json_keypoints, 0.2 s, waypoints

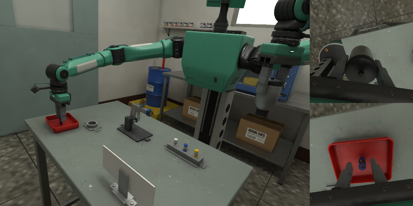R 777 -354 46, 0 0 -100, 0 -100 0, 40. L 486 378 334, -1 0 -100, 91 -41 0, 58. Base. Camera 1076 467 436, -72 -61 -34, -67 73 10
{"right": {"points": [777.0, -354.3, 165.9, 777.4, -323.8, 46.0, 777.4, -384.2, 45.9]}, "left": {"points": [486.4, 378.2, 454.3, 521.2, 362.0, 334.1, 450.2, 393.6, 334.4]}, "base": [0.0, 0.0, 0.000]}

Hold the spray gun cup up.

{"right": {"points": [776.8, -354.1, 182.7, 776.7, -324.1, 62.7, 776.7, -384.4, 62.8]}, "left": {"points": [485.9, 378.6, 454.4, 516.9, 364.3, 334.4, 454.3, 392.3, 334.5]}, "base": [0.5, 0.3, 0.001]}
